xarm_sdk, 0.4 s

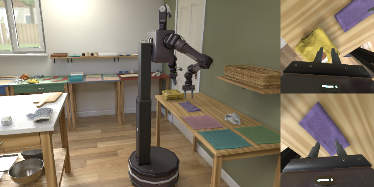R 331 -30 105, 8 -3 -100, 81 -58 8, 50. L 288 221 183, 17 -9 -98, -65 -76 -4, 26. Base. Camera -556 -1789 676, 22 94 -27, 97 -23 0
right.set_servo_cartesian([331.2, -30.3, 104.8, 175.2, -1.2, 54.4])
right.set_gripper_position(390)
left.set_servo_cartesian([288.4, 221.4, 182.7, -177.7, -10.7, -41.0])
left.set_gripper_position(204)
base.move(0.0, 0.0, 0.0)

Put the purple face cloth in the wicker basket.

right.set_servo_cartesian([332.3, -29.7, 98.9, 173.8, -1.0, 72.1])
left.set_servo_cartesian([288.3, 221.2, 182.7, -177.8, -10.7, -41.0])
base.move(0.0, 0.1, 0.0)
